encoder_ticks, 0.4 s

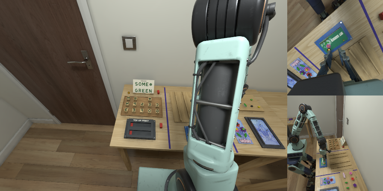R joints -13 31 -49 127 39 39 137, 358 -180 82, 0 1 -100, 35 94 1, 27. Torso joints 347. Base. Camera -2 141 682, 67 5 -74, 7 -100 0
1901,2396,1493,3493,2486,2488,3609,27,347,0,0,2048

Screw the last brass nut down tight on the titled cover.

1871,2354,1625,3481,2368,2458,3296,27,347,0,0,2048
